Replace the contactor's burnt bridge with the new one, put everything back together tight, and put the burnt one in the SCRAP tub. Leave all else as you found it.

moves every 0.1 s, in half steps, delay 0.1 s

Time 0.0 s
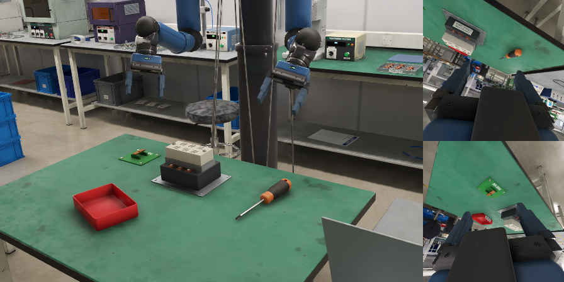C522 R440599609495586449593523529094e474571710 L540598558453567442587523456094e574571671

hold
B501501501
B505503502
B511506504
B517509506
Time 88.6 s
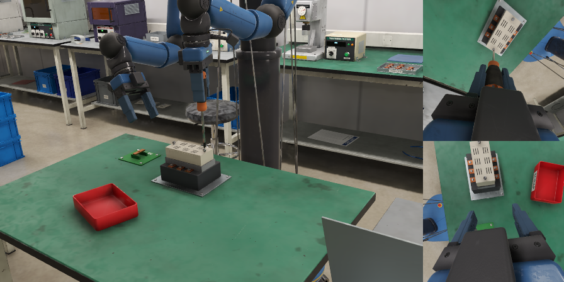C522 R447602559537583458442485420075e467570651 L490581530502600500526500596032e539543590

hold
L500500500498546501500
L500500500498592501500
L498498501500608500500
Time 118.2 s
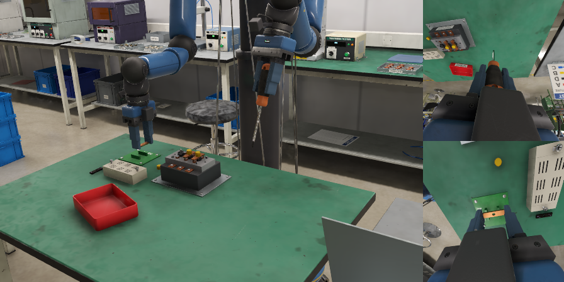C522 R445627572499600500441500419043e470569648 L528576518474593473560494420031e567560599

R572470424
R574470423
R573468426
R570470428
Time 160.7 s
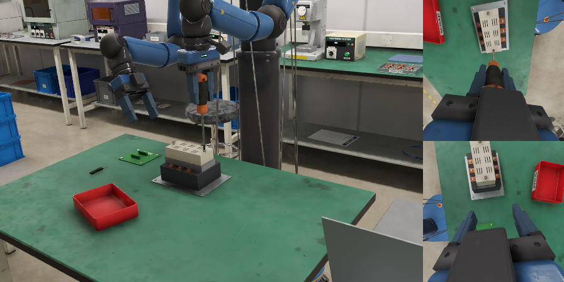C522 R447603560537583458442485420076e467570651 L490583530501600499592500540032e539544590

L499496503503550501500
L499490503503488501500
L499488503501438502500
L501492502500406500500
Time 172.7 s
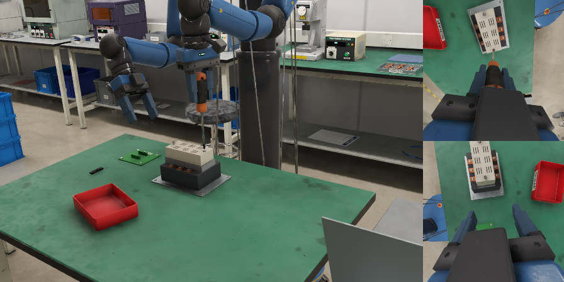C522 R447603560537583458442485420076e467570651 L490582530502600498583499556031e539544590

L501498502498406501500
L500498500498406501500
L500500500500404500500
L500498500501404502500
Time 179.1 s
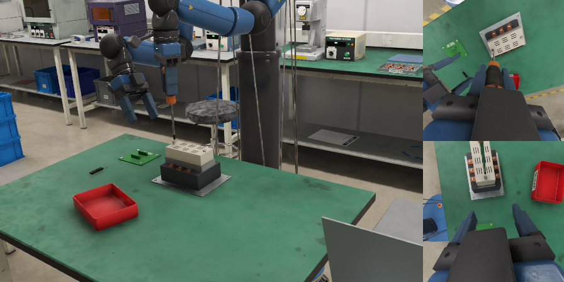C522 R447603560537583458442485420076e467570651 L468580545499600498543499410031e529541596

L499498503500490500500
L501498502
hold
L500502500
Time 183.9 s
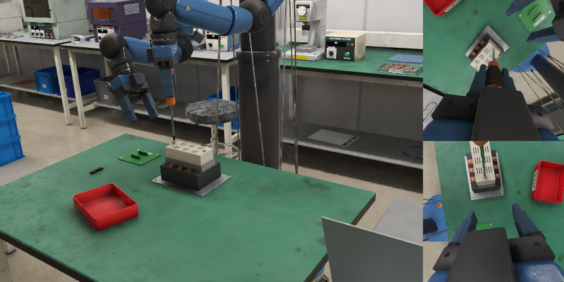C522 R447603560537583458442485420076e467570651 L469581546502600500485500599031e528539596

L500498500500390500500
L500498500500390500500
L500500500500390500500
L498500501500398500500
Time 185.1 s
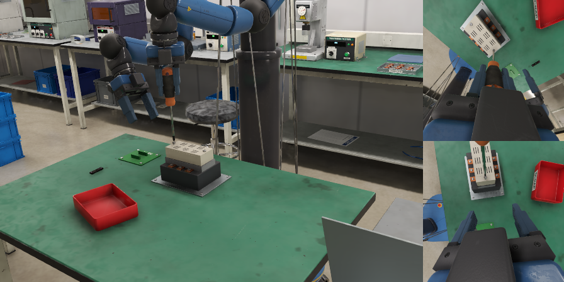C522 R447603560537583458442485420076e467570651 L468581546500600501403500475031e528539596

L500498500500390500500
L500500500501398502500
L500506500500436500500
L501514502500486500500
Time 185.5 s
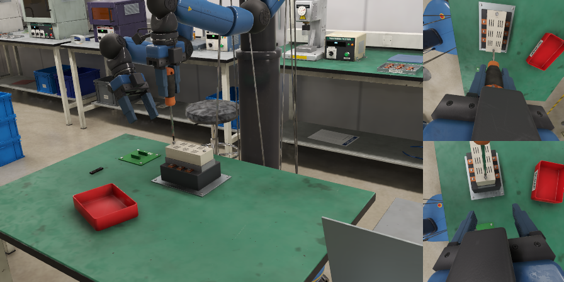C522 R447603560537583458442485420076e467570651 L468581545499600500439500421031e528540596

L501510502500544500500
L502504499500588500500
L502502499499606498500
L502502499499610498500
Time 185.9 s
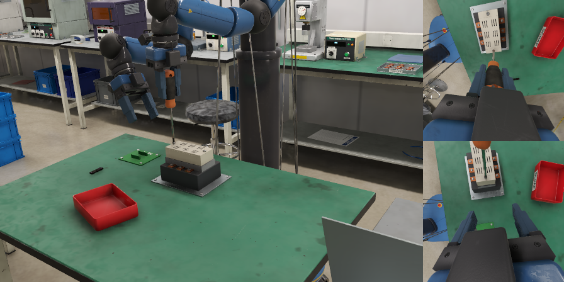C522 R447603560537583458442485420076e467570651 L468583546499600501408499461031e529540596

L502502499500610500500
L502502499500610500500
L502502499499612498500
L500502500499610498500
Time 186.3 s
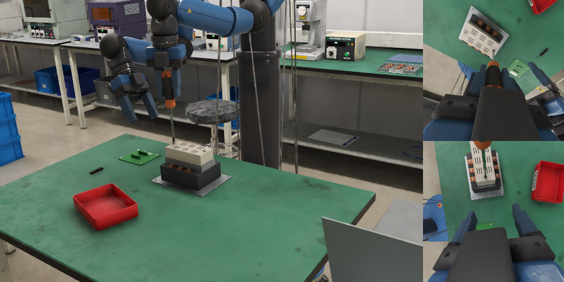C522 R447603560537583458442485420076e467570651 L468583546500600502409499542031e528539595

L502502499499610498500
L502502499500610500500
L502502499500610500500
L502502499499610498500
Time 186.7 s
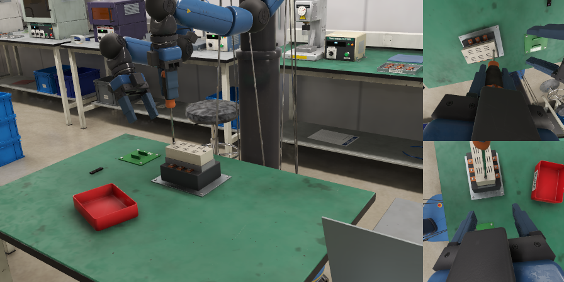C522 R447603560537583458442485420076e467570651 L468583546501600501460499592031e528539595

L500502500499610498500
L500502500500610500500
L502502499500610500500
L502502499500610500500
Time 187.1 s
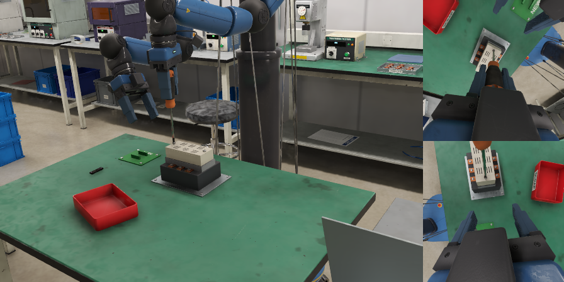C522 R447603560537583458442485420076e467570651 L468583546502600500551500586031e528539596

L500502500500610500500
L500502500499610498500
L500502500499612498500
L500502500500612500500
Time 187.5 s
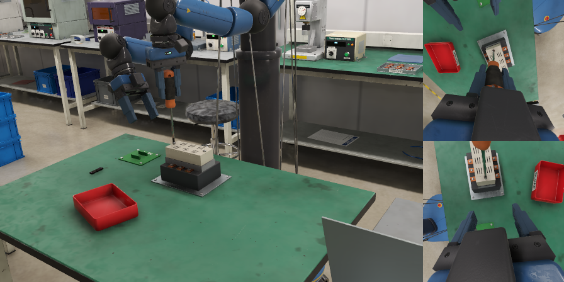C522 R447603560537583458442485420076e467570651 L468583546501600499595499530031e528540596

L500502500500610500500
L500502500500600500500
L500494500500548500500
L502488499500486500500
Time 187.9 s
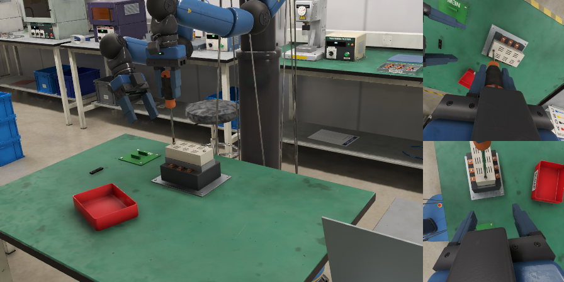C522 R447603560537583458442485420076e467570651 L468583546500600498590499457031e529540597

L500488500499436498500
L500494500499404498500
L501498502500392500500
L501498502500390500500
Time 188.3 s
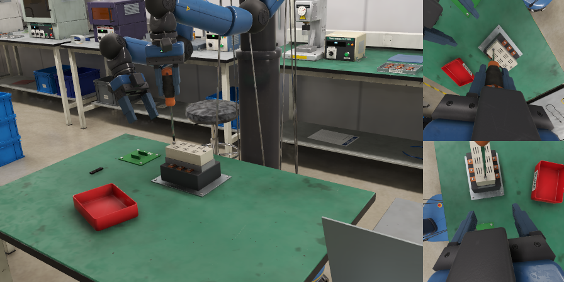C522 R447603560537583458442485420076e467570651 L468581545502600498598499519031e528540596

L501498502500390500500
L500500500498390501500
L500500500498390501500
L501498502500390500500
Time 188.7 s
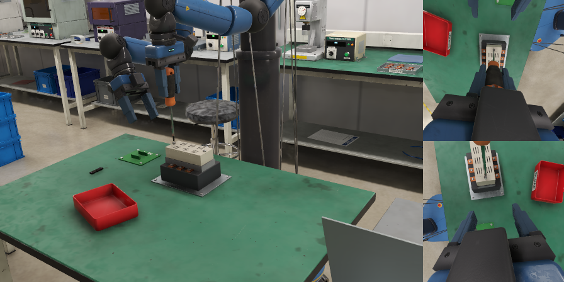C522 R447603560537583458442485420076e467570651 L468582545502600499552500586031e528539596

L501498502500390500500
L500498500500390500500
L500498500500390500500
L500498500498390501500
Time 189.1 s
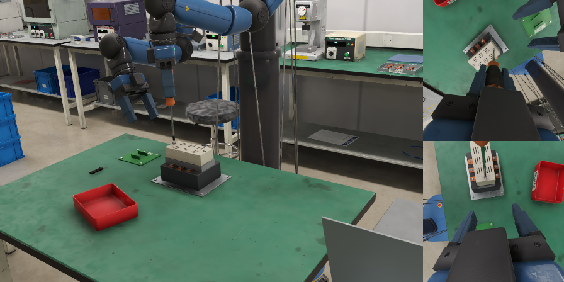C522 R447603560537583458442485420076e467570651 L468581546502600501471500596031e527538595

L500500500498390501500
L499500503500390500500
L499498503500390500500
L500498500500398500500
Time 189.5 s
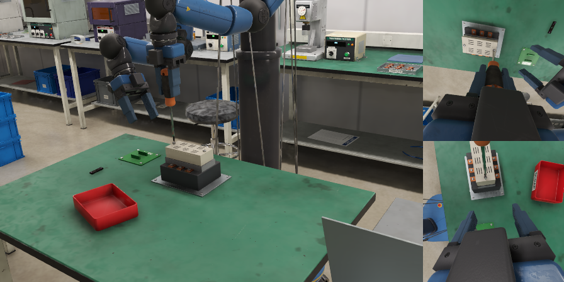C522 R447603560537583458442485420076e467570651 L468581546501600501410500543031e528539595

L500500500500436500500
hold
hold
L501498502500500500500
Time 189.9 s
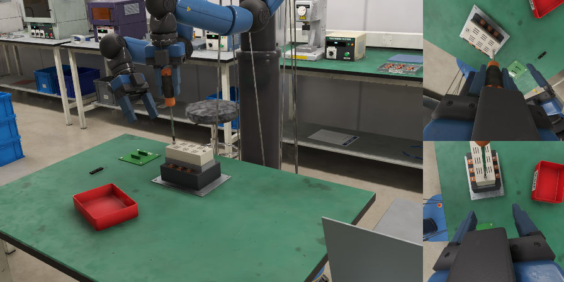C522 R447603560537583458442485420076e467570651 L468581546500600501401500516031e528539595

hold
L500498500500492500500
L500498500498454501500
L500498500499412503500
L501498502501394502500
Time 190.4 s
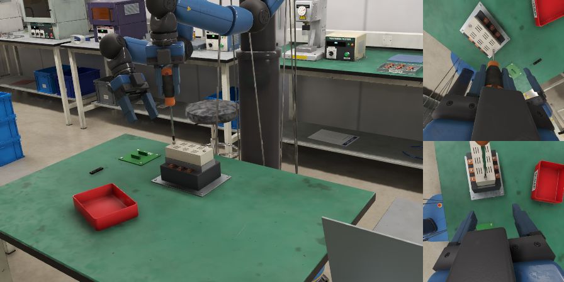C522 R447603560537583458442485420076e467570651 L468581546500600501400500492031e528539595

L501498502500390500500
L500500500500390500500
L500500500500398500500
L500506500500436500500
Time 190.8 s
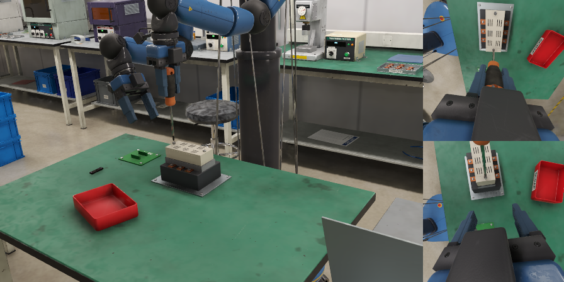C522 R447603560537583458442485420076e467570651 L468581546498600500446499416031e529540596

L500512500500486500500
L501510502500542500500
L501502502500588500500
L501502502500608500500
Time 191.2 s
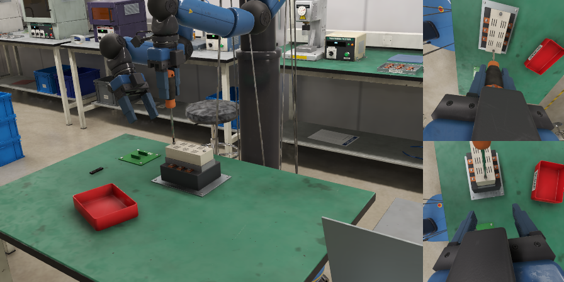C522 R447603560537583458442485420076e467570651 L468583546498600500427499432031e529540596

L500502500500610500500
L502502499500610500500
L502502499500610500500
L500502500500610500500
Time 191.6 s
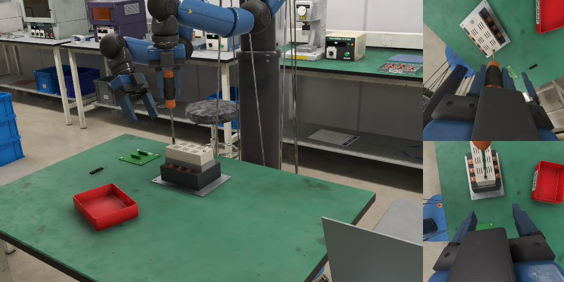C522 R447603560537583458442485420076e467570651 L468583546499600502400499508031e529540596

L500502500499610498500
L500502500499610498500
L502502499500610500500
L502502499500610500500
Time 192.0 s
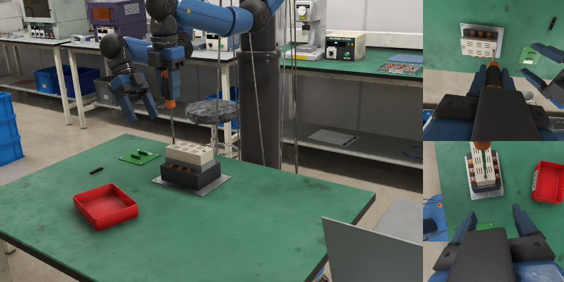C522 R447603560537583458442485420076e467570651 L468583546501600501431500573031e528539596

L500502500500610500500
L500502500498610501500
L500502500498610501500
L500502500500610500500
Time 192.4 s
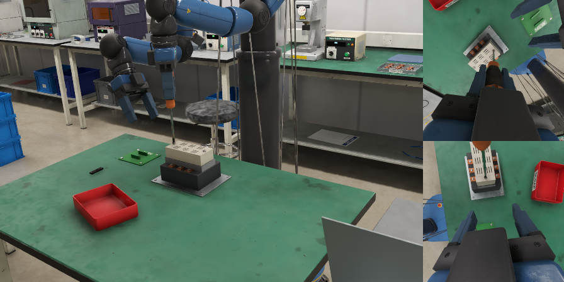C522 R447603560537583458442485420076e467570651 L469583546501600500518500598031e528540596

L500502500499610498500
L500502500500612500500
L500502500500610500500
L500502500500610500500
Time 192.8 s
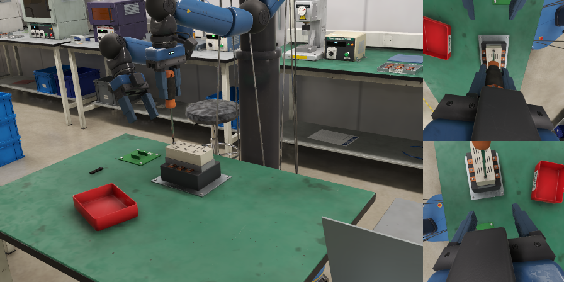C522 R447603560537583458442485420076e467570651 L468583546501600499585500553031e528540596

L500502500500610500500
L500502500500610500500
L500500500500600500500
L500494500500548500500
